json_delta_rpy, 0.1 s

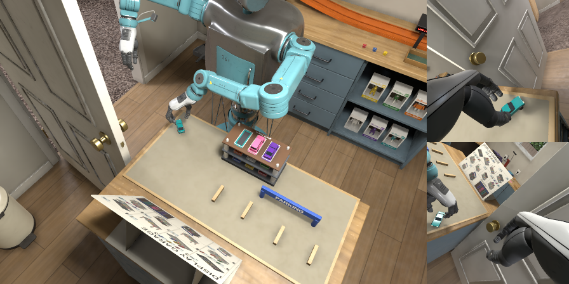R 473 -250 1111, 0 0 -100, 90 43 0, 10, tips 15 29 124, 15 65 125, 7 43 74. L 453 -43 932, 0 0 -100, -81 58 0, 37, tips 15 -21 124, 22 -72 125, 4 -73 125. Base. Camera 1045 565 1910, -48 -35 -81, -62 79 2

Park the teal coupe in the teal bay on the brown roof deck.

{"left": {"position": {"x": 0.3, "y": -0.5, "z": 0.0}, "rotation": {"roll": -0.2, "pitch": 0.0, "yaw": -0.2}}}
